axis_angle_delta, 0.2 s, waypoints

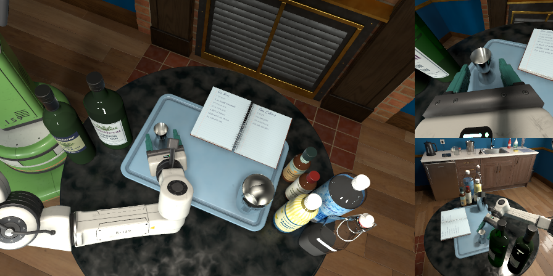R 473 470 63, -89 16 -42, 17 98 0, 66. Camera 857 365 884, -37 25 -90, 39 92 9

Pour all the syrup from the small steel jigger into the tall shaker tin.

position: 5.4 -1.0 6.6; rotation: -0.89 0.08 -0.46 0.2
